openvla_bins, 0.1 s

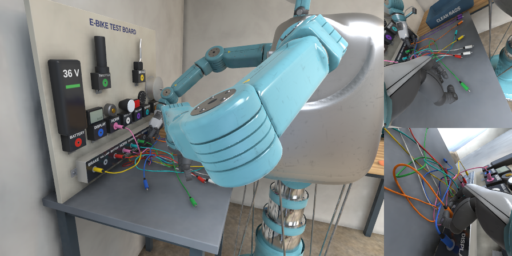R -182 57 1008, -31 88 37, -29 28 -92, 1, tips 18 35 107, 19 58 106, 7 45 63. L -13 150 656, 12 98 15, 16 13 -98, 11, tips 18 -28 107, 17 -66 108, 6 -43 74. Base. Camera 429, 4 -95 -30

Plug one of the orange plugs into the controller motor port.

127 128 128 128 126 129 2 128 128 128 128 128 128 128 128 128 128 128 128 128 128 128 31 128 128 128 128 128 128 128 128 128 128 128 128
